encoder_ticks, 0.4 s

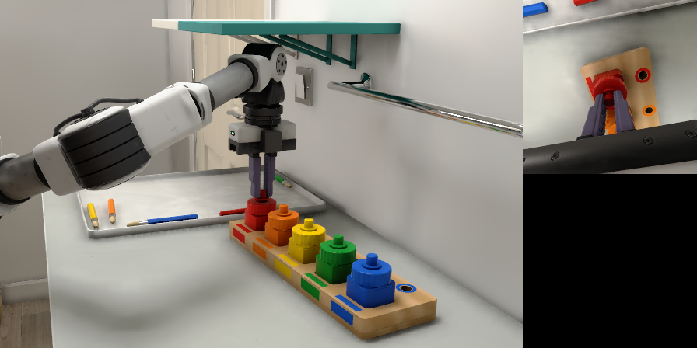R joints 60 109 -76 95 -69 102 -53, 728 -75 100, -1 0 -100, 100 5 -1, 13. Torso joints 535. Base. Camera 355 -1025 402, 35 90 -26, 93 -36 1
2728,3286,1184,3131,1261,3205,1443,13,535,0,0,2048

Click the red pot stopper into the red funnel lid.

2729,3265,1162,3150,1241,3183,1449,8,534,0,0,2048
